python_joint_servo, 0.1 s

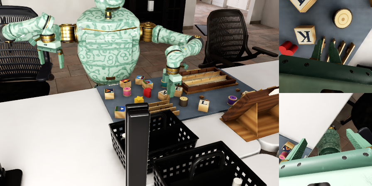R joints 123 74 -76 133 -120 135 -137, 397 -303 195, 1 -1 -100, -51 -86 0, 110. L joints 103 53 -81 101 127 -117 9, 563 286 77, -1 0 -100, 97 22 -1, 20. Torso joints 143. Base. Camera 1599 -49 681, -86 15 -49, 15 99 3
right.servo_j([2.142, 1.287, -1.333, 2.325, -2.088, 2.363, -2.390])
right.gripper.move(0.110)
left.servo_j([1.806, 0.934, -1.416, 1.754, 2.215, -2.039, 0.151])
left.gripper.move(0.020)
torso.move(0.143)
base.move(0.000, 0.000, 0.000)

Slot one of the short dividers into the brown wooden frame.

right.servo_j([2.141, 1.288, -1.333, 2.325, -2.086, 2.362, -2.390])
left.servo_j([1.806, 0.744, -1.415, 1.553, 2.172, -2.030, 0.132])
